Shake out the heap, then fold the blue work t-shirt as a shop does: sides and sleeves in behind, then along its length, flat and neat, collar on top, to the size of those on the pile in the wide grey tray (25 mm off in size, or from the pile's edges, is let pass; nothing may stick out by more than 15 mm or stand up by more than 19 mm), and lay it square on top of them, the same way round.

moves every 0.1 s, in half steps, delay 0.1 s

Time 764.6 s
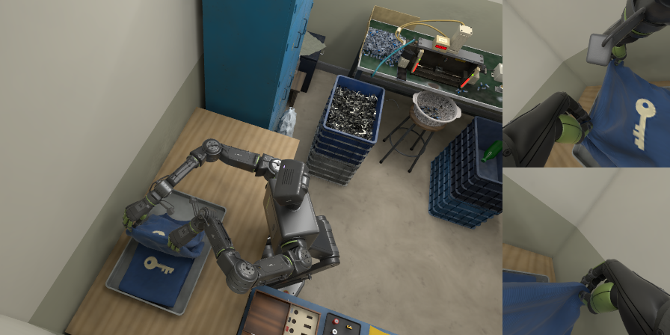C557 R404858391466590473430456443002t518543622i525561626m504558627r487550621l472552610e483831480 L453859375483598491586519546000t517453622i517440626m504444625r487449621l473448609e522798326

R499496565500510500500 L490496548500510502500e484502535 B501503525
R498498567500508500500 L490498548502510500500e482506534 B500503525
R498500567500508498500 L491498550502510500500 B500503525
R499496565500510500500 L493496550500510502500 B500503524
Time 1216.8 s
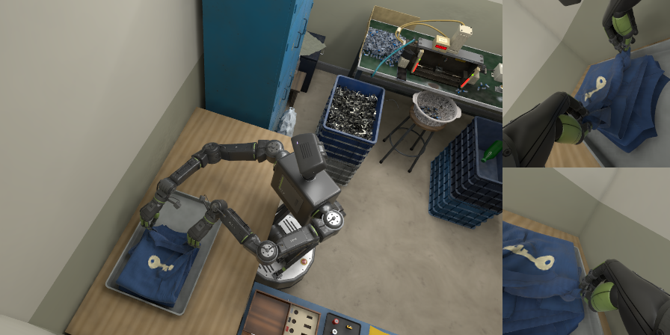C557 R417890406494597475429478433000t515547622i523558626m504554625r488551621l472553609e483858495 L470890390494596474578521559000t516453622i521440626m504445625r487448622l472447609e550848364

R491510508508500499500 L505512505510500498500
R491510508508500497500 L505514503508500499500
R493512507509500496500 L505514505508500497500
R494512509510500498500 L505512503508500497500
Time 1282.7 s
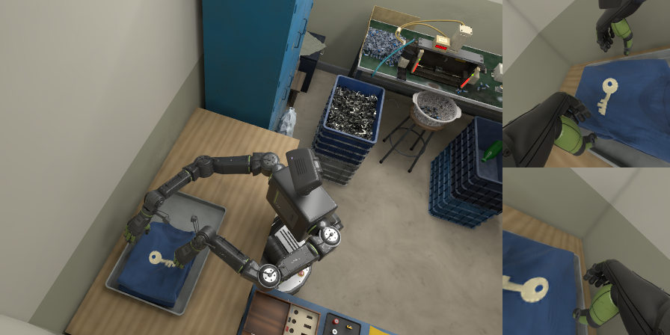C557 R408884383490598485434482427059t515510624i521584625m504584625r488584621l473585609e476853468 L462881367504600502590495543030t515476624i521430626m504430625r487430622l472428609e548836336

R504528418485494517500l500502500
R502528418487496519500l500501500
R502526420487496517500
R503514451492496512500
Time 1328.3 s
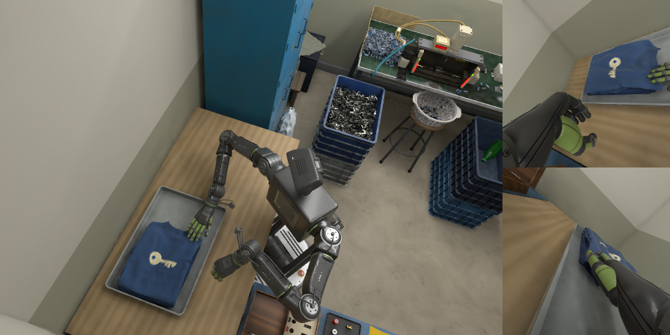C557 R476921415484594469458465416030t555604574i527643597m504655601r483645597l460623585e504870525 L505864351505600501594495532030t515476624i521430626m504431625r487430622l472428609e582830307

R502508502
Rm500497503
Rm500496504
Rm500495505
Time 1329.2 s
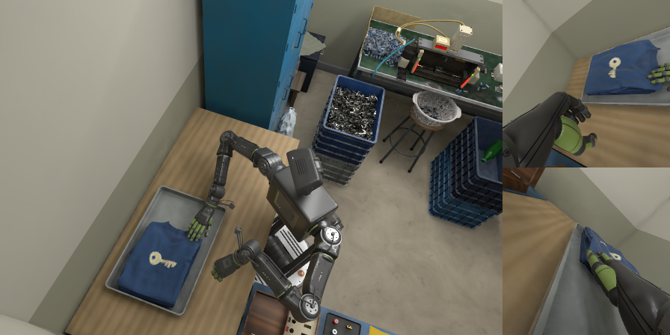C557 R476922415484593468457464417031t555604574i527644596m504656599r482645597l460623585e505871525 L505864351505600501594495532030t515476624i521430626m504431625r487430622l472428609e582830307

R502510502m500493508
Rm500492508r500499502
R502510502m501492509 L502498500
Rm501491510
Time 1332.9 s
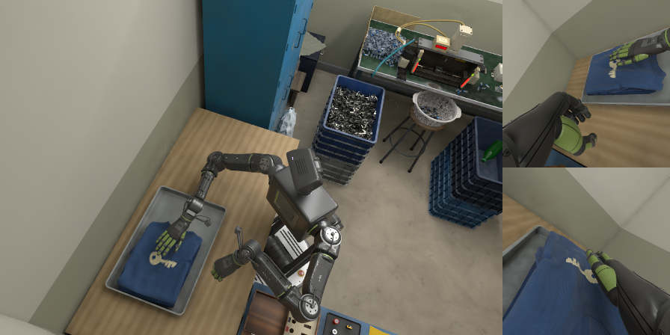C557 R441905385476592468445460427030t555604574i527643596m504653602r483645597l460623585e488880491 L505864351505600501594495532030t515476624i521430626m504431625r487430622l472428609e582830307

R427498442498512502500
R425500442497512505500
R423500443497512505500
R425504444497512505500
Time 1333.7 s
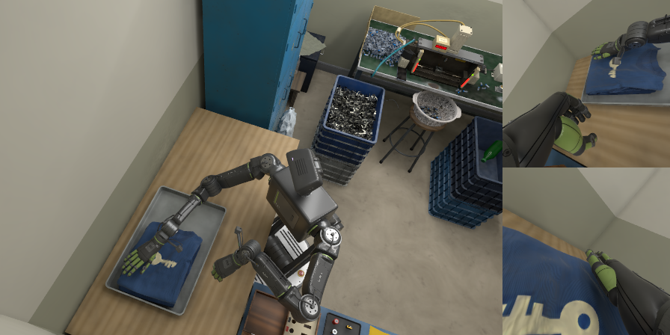C557 R410909361470591471435458437030t555604574i527643596m504653602r483645597l460623585e485875453 L505864351505600501594495532030t515476624i521430626m504431625r487430622l472428609e582830307

R459514475500506502500
R480506491
R496500503
hold
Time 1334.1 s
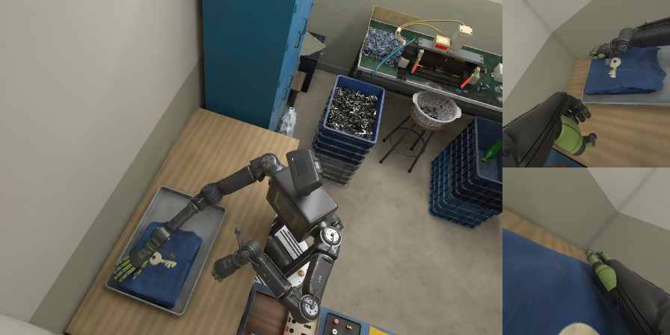C557 R404911357469591472434458438030t555604574i527643596m504653602r483645597l460623585e486871443 L506864350505600501594495532030t515476624i521430626m504431625r487430622l472428609e582830307

hold
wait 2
R503498504
hold
R503498504
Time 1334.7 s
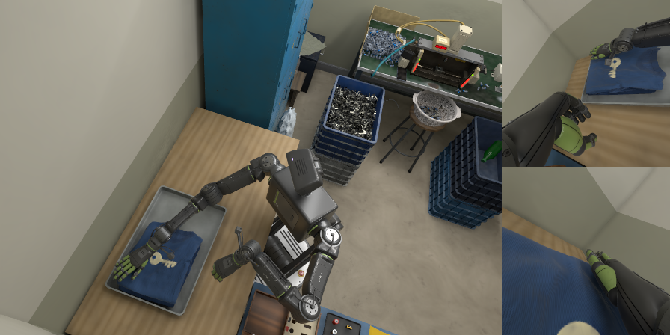C557 R404911358469591472434458438030t555604574i527643596m504653602r483645597l460623585e486871443 L505864351505600501594495532030t515476624i521430626m504431625r487430622l472428609e582830307

hold
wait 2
R504502501
R504506501
R504508501
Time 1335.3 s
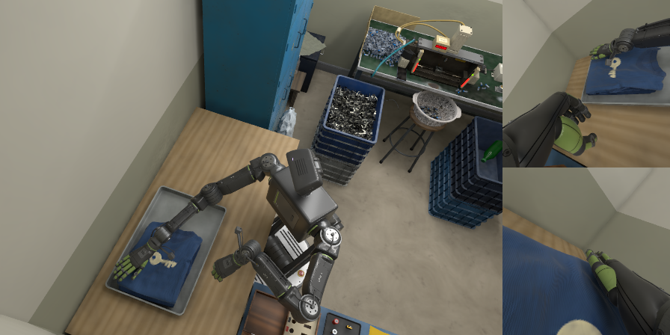C557 R404913358469591472434458438030t555604574i527643596m504653602r483645597l460623585e486871443 L505864351505600501594495532030t515476624i521430626m504431625r487430622l472428609e582830307

R504508501
R504508501
R505508503
R505508503
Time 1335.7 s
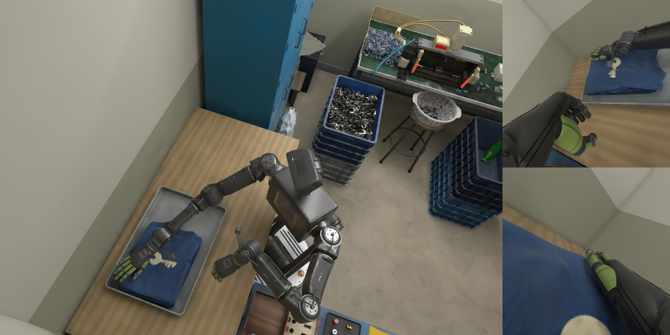C557 R404915358469591472434458438030t555604574i527643596m504653602r483645597l460623585e487872442 L505864351505600501594495532030t515476624i521430626m504431625r487430622l472428609e582830307

R504508501
R504508499
R504508501
R503506504
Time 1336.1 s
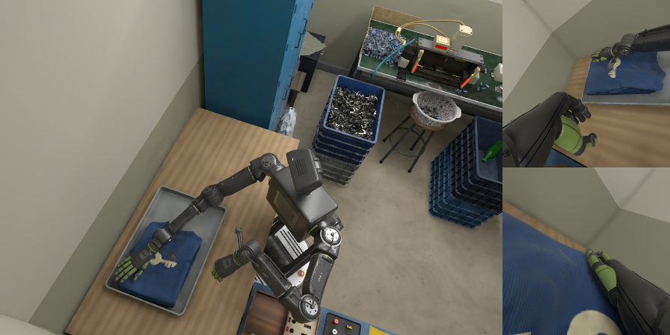C557 R405918358469591472434458438030t555604574i527643596m504653602r483645597l460623585e487872441 L505864351505600501594495532030t515476624i521430626m504431625r487430622l472428609e582830307

R503508504
R504508501
R504508501
R504508501498500500500
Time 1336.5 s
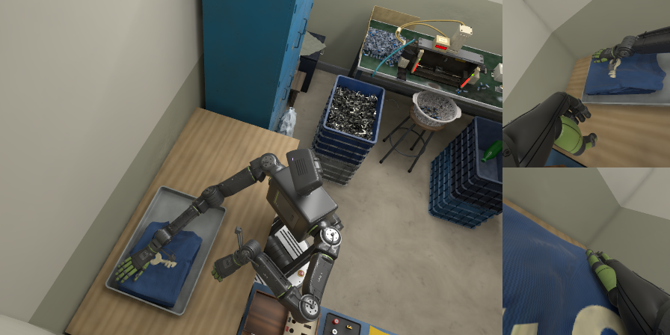C557 R405920358469591472434458438030t555604574i527643596m504654602r483645597l460623585e488872440 L505864351505600501594495532030t515476624i521430626m504431625r487430622l472428609e582830307

R505508503
R505508503
R505510503
R504508501
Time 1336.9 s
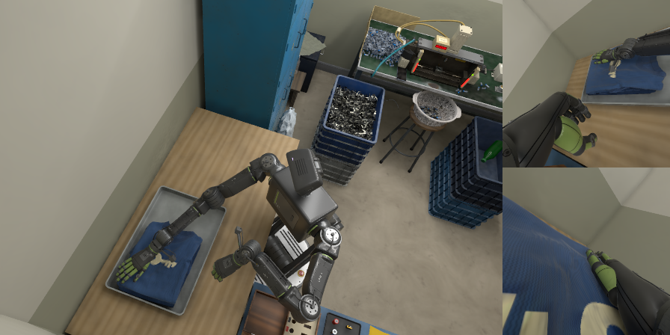C557 R405922358469590471434457439030t555604574i527644596m504654601r483645597l460623585e489873438 L506864351505600501594495532030t515476624i521430626m504431625r487430622l472428609e582830307

R505506503i500500501
hold
Ri500499502m500499501
R505502503
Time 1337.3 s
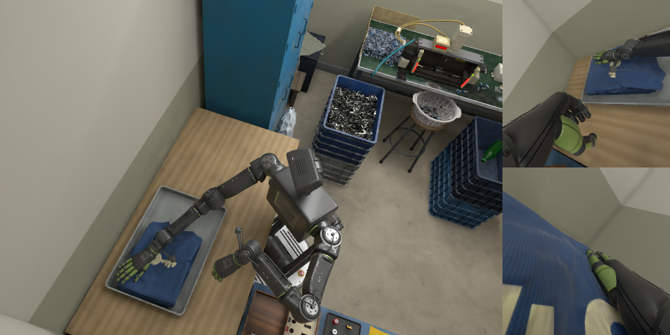C557 R405923358469590470434457439031t555604574i527645596m504654601r483645597l460623585e489872438 L506864351505600501594495532030t515476624i521430626m504431625r487430622l472428609e582830307

Ri500498502
Ri500498503
R505506503t501500500
R505510503
R505514503i500497503m500499502
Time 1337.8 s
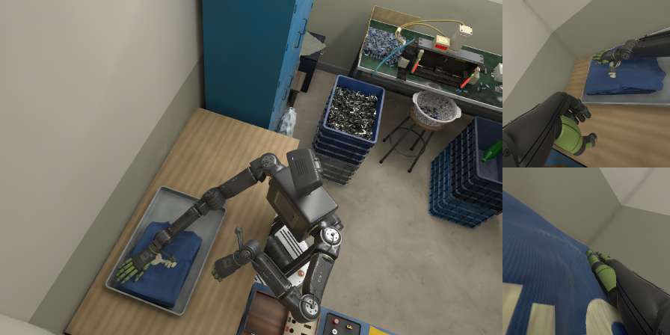C557 R405923357468590470434456439030t556604574i527645596m504654601r483645597l460623585e490872436 L506864351505600501594495532030t515476624i521430626m504431625r487430622l472428609e582830307

R505516505
R505518505t500499501
R505520505
R505522507m500499501
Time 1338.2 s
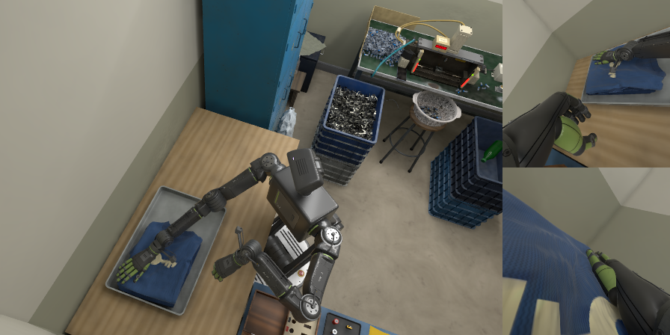C557 R404924357468589469434455439031t555604574i527644596m504655601r483645597l460623585e491871434 L506864351505600501594495532030t515476624i521430626m504431625r487430622l472428609e582830307

Ri500497503
R507524507506502497500t500499501i500496504m500498502
Rt499500501m500497503
R507526507t498500501
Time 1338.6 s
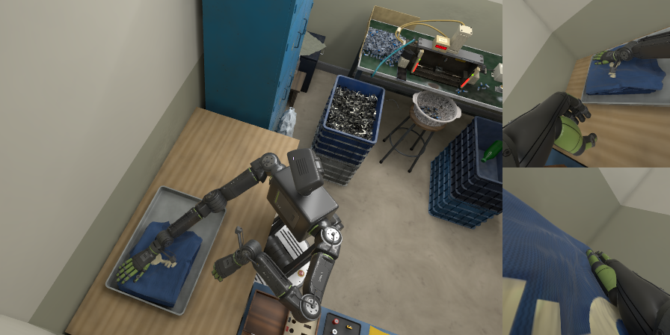C557 R404924357468590469434456440031t555604574i527644595m504654601r483645597l460623585e491870433 L506864351505600501594495532030t515476624i521430626m504431625r487430622l472428609e582830307

Rt497500502i500496505m501497503
Rt496500502
Ri500495506
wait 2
R501500504502500498500i500495506
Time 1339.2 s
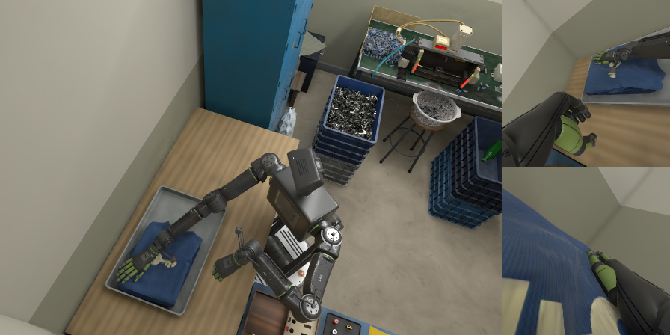C557 R405924357468589469434455440030t553604574i527644596m504653602r483645597l460623585e491870433 L506864351505600501594495532030t515476624i521430626m504431625r487430622l472428609e582830307

R505500505506500497500m500498502
R507496507i500495505
R508484509t498501500i500496504
R505470507
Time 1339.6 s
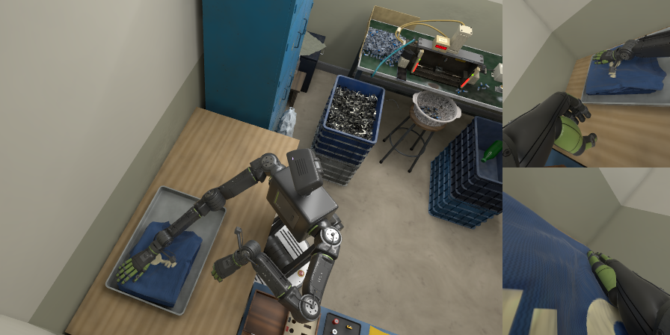C557 R405922357468590470434457439028t552604575i527642599m505652603r483645597l460623585e489873439 L505864350505600502594494532030t515476624i521430626m504431625r487430622l472428609e582830307

R505458505t499501499i500498502
R505454503t504500499i500500499m500501499e485488521
R504458501t505499499i500503496m500502498
R504472501i500504496
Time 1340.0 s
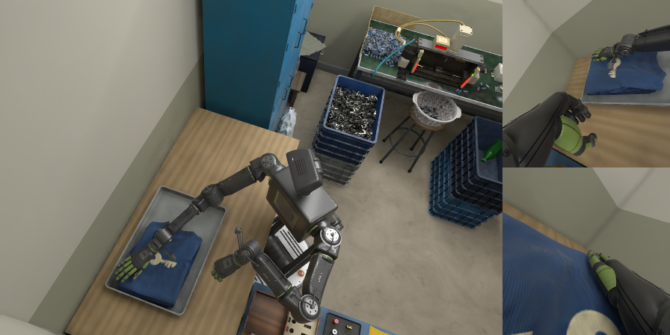C557 R405915358469591471433458439026t553605575i527639601m505652603r483645597l460623585e486871444 L505864351505600501594495532030t515476624i521430626m504431625r487430622l472428609e582830307

R504488501
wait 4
R504496501
R504496499
hold
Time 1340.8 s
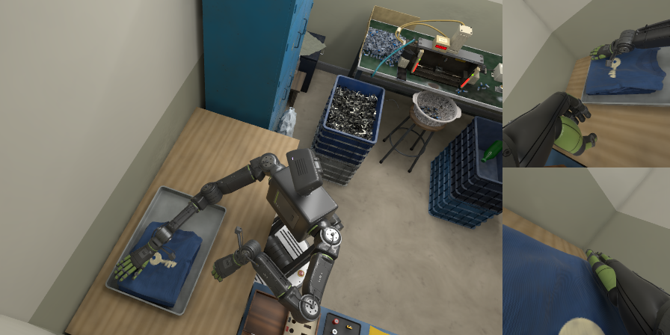C557 R405912358469591471433458439029t555604574i527643597m505653602r483645597l460623585e486871444 L505864351505600501594495532030t515476624i521430626m504431625r487430622l472428609e582830307

hold
hold
R506466519503498495500
R507436537507496493500
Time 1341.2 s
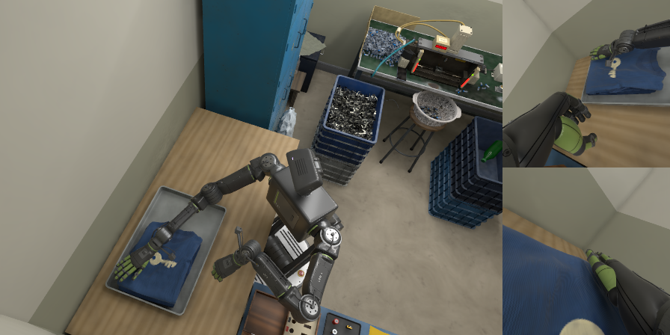C557 R405910359470591472433459438029t555604574i527643597m505653602r483645597l460623585e485871446 L505864350505600501594495532030t515476624i521430626m504431625r487430622l472428609e582830307

R507422548508496490500
R510426547510496488500
R508424543510496488500
R508428543510496490500
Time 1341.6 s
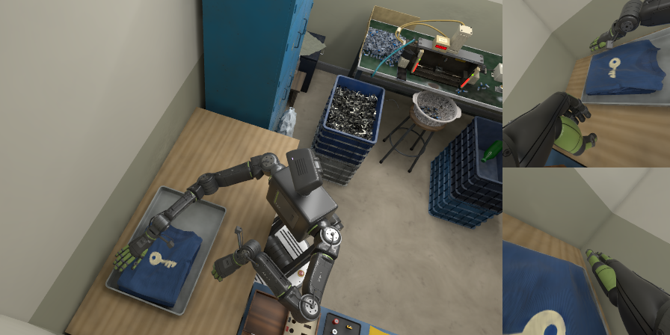C557 R407895369478595478432469433029t555604574i527643597m505653602r483645597l460623585e480865456 L505864351505600501594495532030t515476624i521430626m504431625r487430622l472428609e582830307

R512436553510496490500
R515450562510496490500
R514456569510496488500
R514456569510494488500
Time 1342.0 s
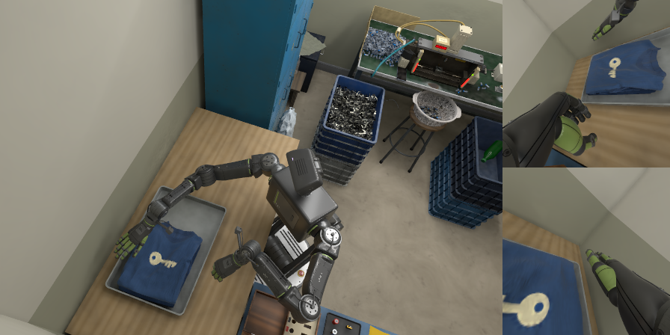C557 R409883382486598485432479429029t555604574i527643597m505653602r483645597l460623585e477860466 L505864351505600501594495532030t515476624i521430626m504431625r487430622l472428609e582830307

R516456566512494490500
R516458566512496490500
R516456564510496488500
R515460560510496488500e497470529
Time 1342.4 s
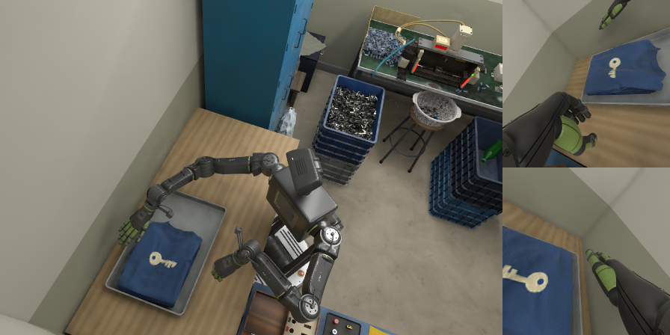C557 R412874397494600493434490426029t555604574i527643597m505653602r483645597l460623585e476854474 L505864351505600501594495532030t515476624i521430626m504431625r487430622l472428609e582830307

R511474539
hold
hold
hold
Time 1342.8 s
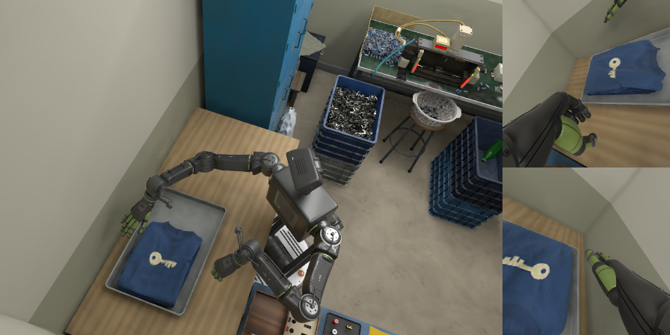C557 R413872402497600495435494425029t555604574i527643597m505653602r483645597l460623585e476852477 L505864351505600501594495532030t515476624i521430626m504431625r487430622l472428609e582830307

hold
R540494499
R579490496
R595488495
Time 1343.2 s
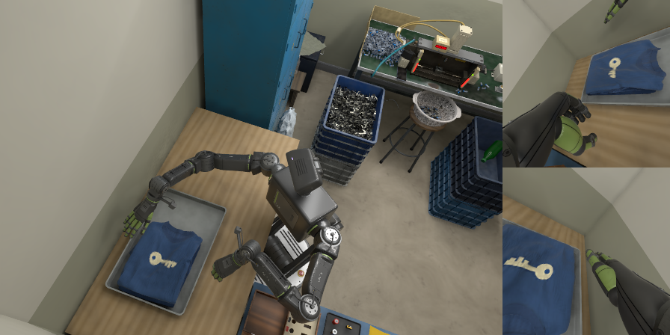C557 R421871401496600496435494425029t555604574i527643597m505653602r483645597l460623585e476854481 L505864351505600501594494532030t515476624i521430626m504431625r487430622l472428609e582830307

R597486495502500500500
R594488493
R586490493
R554494496
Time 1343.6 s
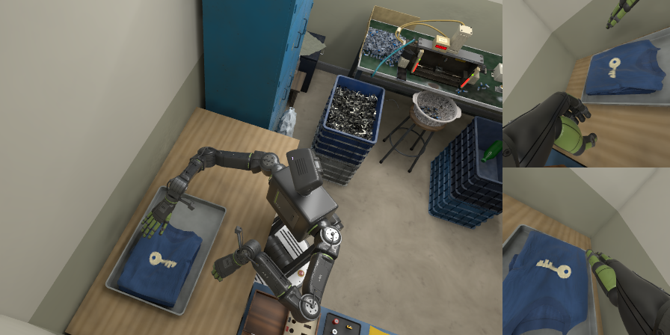C557 R441869400496600496434495425029t555604574i527643597m505653602r483645597l460623585e478855487 L505864351505600501594495532030t515476624i521430626m504431625r487430622l472428609e582830307

hold
hold
R502498500
hold
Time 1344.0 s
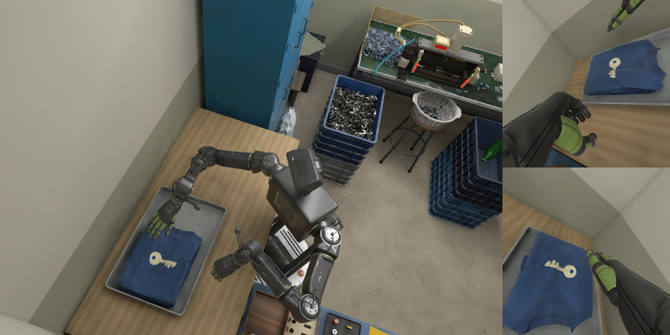C557 R443869400497600496434495425029t555604574i527643597m505653602r483645597l460623585e478855487 L505864351505600501594495532030t515476624i521430626m504431625r487430622l472428609e582830307

Rt511492504i499496505m500498502r500500501
Rt523467520i497487513m500487511r501494506l501499502
Rt514438539i496471523m499474518r502485514l504494507
Rt480415545i496470521m499468518r504470520l508487513
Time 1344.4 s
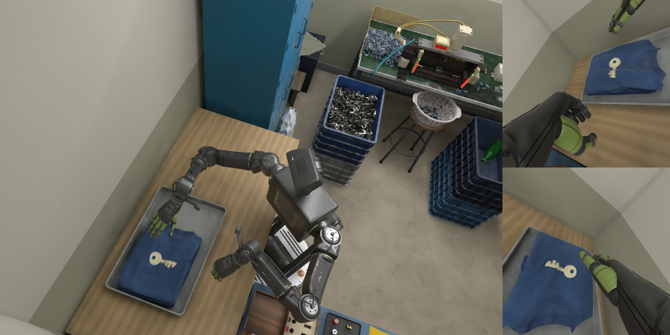C557 R443869400497600496434495425045t576575593i524630611m504640613r483639604l461622587e478855487 L505864351505600501594495532030t515476624i521430626m504431625r487430622l472428609e582830307

Rt442414531i497480512m500472512r504471517l509486513
Rt449446514i498488506m500480507r502484508l507491508
Rt466470499m500487503r501489504
Rt487488497m500493501l502495503
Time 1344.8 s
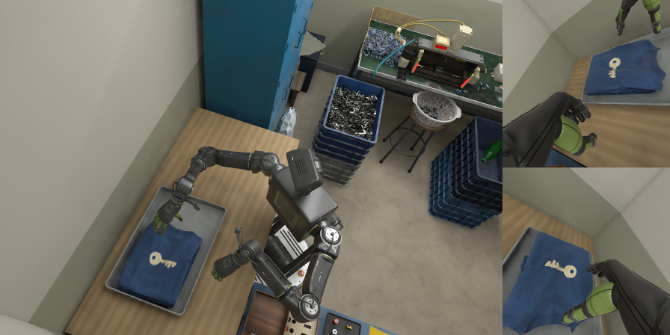C557 R443869400497600496435495425096t522494625i521607624m504609626r487611620l471607600e478855487 L505864351505600501594495532030t515476624i521430626m504431625r487430622l472428609e582830307

R500498500t493502500i500493502m500492500r501491501l501494504 Lt500496500i500506500m500505500r500505500l500505500
R487504496498500502500t497504501i500490502r500494500l501496503 L492504503501508504500
R470510491497500505500t499506501r500495500l500495502 L483512505499516508500t500496501i500506500m500505500r500505500l500505500
R462514491495500505500t499504500i500495500m500496500r500494500l500497502 L477516506499518508500t500497501i500506500m500505500r500505500l500506500
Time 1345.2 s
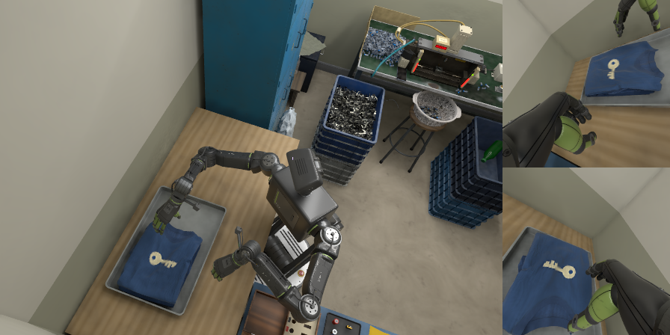C557 R439870399495600495435493425091t515494625i521597626m504602626r487602621l472599605e478856486 L503865351503600501596497527021t515472624i521436626m504435625r487435622l472433609e582832307

R462514491495498505500i500497500m500496500r500494500l500500501 L477516506501518508500t500496500i500506500m500505500r500505500l500506500
R462514491495498505500t500503500i500497500m500496500r500494500l501494503e499502494 L477516508502518510500t500494500i500506500m500505500r500505500l500506500
R462514491495500505500t500503500i500496500m500496500r500494500l501498501 L479516506500518510500t500494500m500505500r500505500l501504500
R460512491493500505500t500504500m500496500r500494500l500496502 L479516506499518508500t500495500
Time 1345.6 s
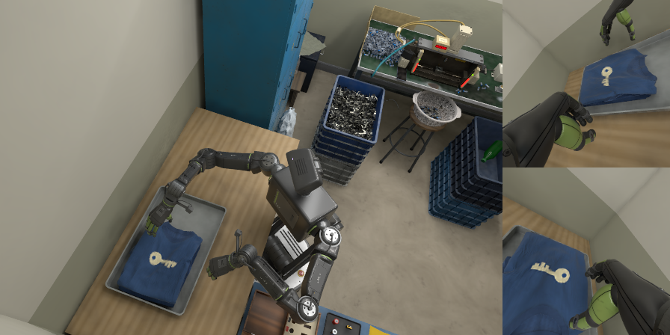C557 R430874397492599491435488424082t515498625i521593626m504597626r488594621l473594607e478857485 L497870353497600501599503513009t515466625i521443626m504441625r487441622l472440610e582836307

R462512491493500505500i500497500m500496500r500494500l500496502 L477516506500518510500t500497499i500503499
R462514491495500505500t500503500i500497500m500495500r500494500 L477516508502518510500t500498500i500500499
R461514489495500505500t500503500i500497500m500495500r500494500l500496501 L477516506501518508500
R462512491495500505500t500503500i500497500m500495500r500495500l500494501 L477516506499518508500i500499500
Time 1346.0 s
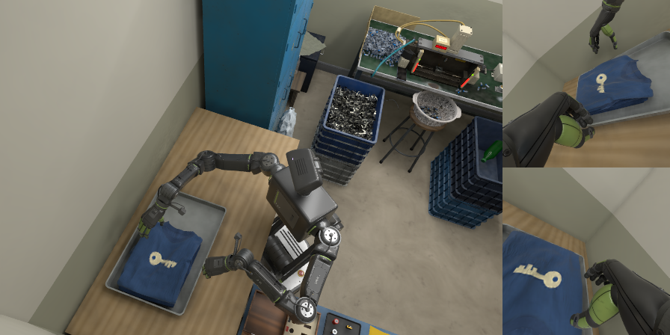C557 R421877394489599487436483425073t515502625i521589626m504591626r488587621l472590609e478859481 L492873354491600503600509500005t515463625i521444625m504443625r487443622l473441610e581841307

R462512491495498505500t500503500i500497500m500495500r500495500l500494500 L479516506500518510500
R462512491495498507500t500503500i500496500m500495500r500495500l500495500 L479516506502518510500
R462514491493500507500t500503500m500495500r500495500l500496500 L479516506502518510500
R462514491493500505500t500503500i500496500m500495500r500495500l500495500 L477516506500518510500
